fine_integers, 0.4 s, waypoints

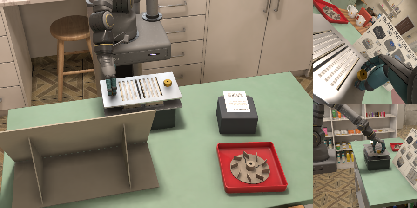R 473 -92 919, -2 0 -100, 100 -8 -2, 35, tips 13 16 104, 20 64 106, 5 63 106. Base. Camera 1567 -180 1748, -75 16 -64, 22 98 0
47276,-9208,91910,-23006,-21257,217,3504,1289,1567,10436,2015,6359,10566,536,6302,10558,0,0,0

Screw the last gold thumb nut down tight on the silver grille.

47548,-9153,92143,-13370,-28435,58,3491,1281,1580,10436,2020,6413,10562,538,6295,10562,-8,-1,1
